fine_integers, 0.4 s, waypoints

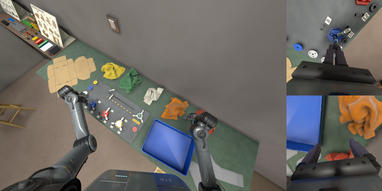R 300 -330 144, 0 0 -100, 100 0 0, 94. L 428 509 98, 0 -1 -100, -99 11 -1, 12. Base. Camera 216 4 869, 36 2 -93, 7 -100 0
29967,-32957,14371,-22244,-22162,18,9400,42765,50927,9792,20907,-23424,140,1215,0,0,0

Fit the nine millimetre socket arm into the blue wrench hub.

29942,-33017,14375,-22245,-22164,39,9400,42679,52559,6495,22249,-22208,-17,26,-3,9,0
